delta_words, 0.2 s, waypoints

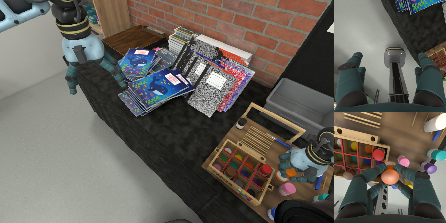R 424 563 186, 1 100 -1, 88 -1 -48, 15, tips 20 -15 130, 19 16 130, -19 12 130, -19 -12 130. L -192 292 343, 0 100 0, 98 0 21, 112, tips 19 66 131, 19 -66 131, -19 -66 131, -19 66 131. Base. Camera 719, 0 78 63, 100 0 0

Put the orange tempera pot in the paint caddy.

R left 36 down 5 away 47 cw 7 tipleft 1 close 14t499513495i500478490m500481491r500519490 L right 0 tipaway 0 B500500500
